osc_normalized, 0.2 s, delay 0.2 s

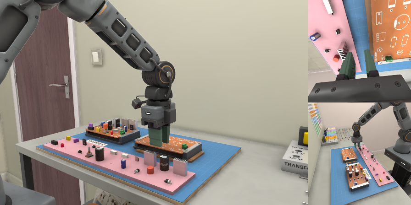R 460 -211 84, 0 0 -100, 98 -18 1, 24. Base. Camera -141 -496 306, 88 44 -17, 44 -90 -1

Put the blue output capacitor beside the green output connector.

[-0.170, 0.136, -0.082, 0.000, 0.000, 0.000, 0.49, 0.000, 0.000, 0.000]
